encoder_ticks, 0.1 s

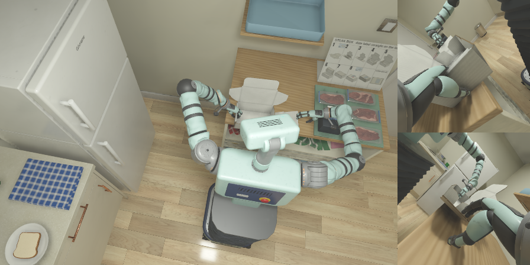R joints 35 60 -25 79 156 -95 -55, 465 -277 951, 0 44 -90, -1 90 44, 59, tips 13 3 104, 18 75 105, 4 75 105. L joints 105 51 -133 101 12 24 57, 445 114 900, 0 -11 -99, -6 99 -11, 11, tips 12 -39 104, 18 -62 105, 4 -62 105. Torso joints 279. Base. Camera -345 170 2250, 43 9 -90, 18 -98 -1
2445,2726,1762,2944,3823,963,1420,59,13,3,104,18,75,105,4,75,105,3246,2631,538,3192,2180,2326,2698,11,12,-39,104,18,-62,105,4,-62,105,279,0,0,2048

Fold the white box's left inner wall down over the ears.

2444,2727,1762,2946,3823,964,1420,58,13,3,104,18,75,105,4,75,105,3264,2621,526,3196,2182,2319,2713,20,12,-31,103,18,-68,105,4,-68,105,279,0,0,2048
